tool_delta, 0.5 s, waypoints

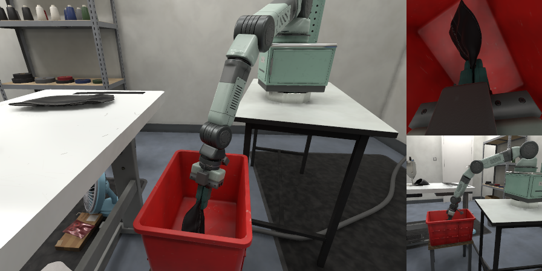R -4 464 520, -19 95 -23, -87 -5 48, 8. Camera 944, 0 40 91, 100 0 0

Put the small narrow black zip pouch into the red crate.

R486498549500500500499
